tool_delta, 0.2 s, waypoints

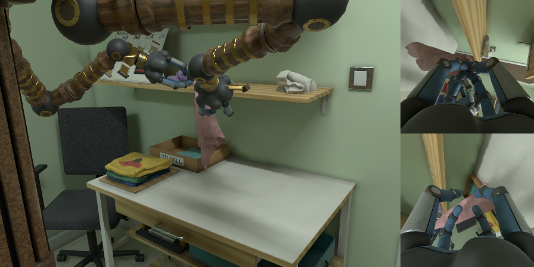R 62 244 1212, 21 54 81, -78 59 -19, 44, tips 0 -32 179, 32 0 179, 0 32 179, -32 0 179. L -48 165 1312, 87 44 20, 14 -63 76, 2, tips 0 12 175, 10 2 174, -1 -10 175, -11 0 175. Base. Camera 617, -1 28 96, 100 4 0

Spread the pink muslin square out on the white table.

R520516492499497499501t500500500i500500500m500500500r500500500 L488504496501501500498t500485490i476498483m501525482r525501482
